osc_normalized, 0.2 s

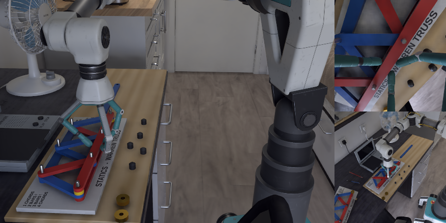R 518 11 27, 0 3 -100, -97 25 0, 26, tips 0 -25 167, 16 10 166, -12 10 167. Base. Camera 495 778 513, -16 -88 -44, -98 19 0

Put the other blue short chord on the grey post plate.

[0.000, 0.001, 0.011, 0.000, 0.000, 0.000, 0.64, 0.000, 0.007, 0.001, 0.008, 0.003, 0.003, -0.036, 0.010, 0.000, 0.000, 0.000, 0.000]
